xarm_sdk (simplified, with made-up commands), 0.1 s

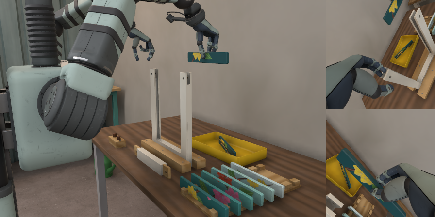R 555 7 394, 1 0 -100, 100 0 1, 6, tips 12 29 105, 20 47 106, 5 47 106, -9 36 48. L 446 270 385, -1 0 -100, -94 34 1, 30, tips 13 -18 104, 20 -61 105, 5 -61 105, -8 -34 55. Base. Camera -40 -756 422, 47 85 -21, 87 -49 -3
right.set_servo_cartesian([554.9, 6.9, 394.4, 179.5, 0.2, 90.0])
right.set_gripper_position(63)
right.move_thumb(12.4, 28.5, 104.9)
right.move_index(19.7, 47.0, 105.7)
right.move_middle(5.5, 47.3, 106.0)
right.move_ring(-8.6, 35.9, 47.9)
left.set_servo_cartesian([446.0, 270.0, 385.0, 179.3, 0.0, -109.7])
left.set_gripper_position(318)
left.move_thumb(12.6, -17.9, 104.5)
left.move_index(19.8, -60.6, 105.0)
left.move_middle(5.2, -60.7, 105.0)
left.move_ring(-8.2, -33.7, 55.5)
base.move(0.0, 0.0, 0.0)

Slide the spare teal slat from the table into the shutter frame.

right.set_servo_cartesian([555.3, 5.8, 394.3, 179.5, 0.2, 90.0])
right.set_gripper_position(0)
right.move_thumb(12.8, 37.1, 102.6)
right.move_index(18.8, 42.6, 104.2)
right.move_middle(5.2, 43.7, 104.5)
right.move_ring(-8.6, 36.0, 47.8)
left.set_servo_cartesian([446.4, 268.9, 385.1, 179.3, -0.1, -109.7])
left.set_gripper_position(319)
left.move_thumb(12.8, -17.3, 104.1)
left.move_middle(5.2, -60.8, 104.9)
left.move_ring(-8.1, -33.7, 55.6)
base.move(-1.5, 4.0, 0.0)
